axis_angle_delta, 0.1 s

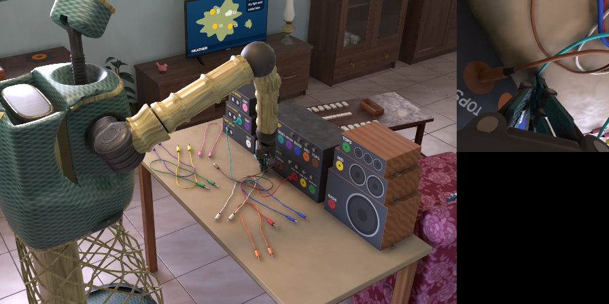R 784 -50 25, 21 30 -93, -82 57 0, 3. Base. Camera -526 -1670 1350, 49 70 -52, 83 -56 1

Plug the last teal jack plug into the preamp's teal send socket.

position: -0.5 0.2 1.0; rotation: -0.25 -0.93 0.27 0.1; gripper: 0.0
base: 0.0 0.0 0.0
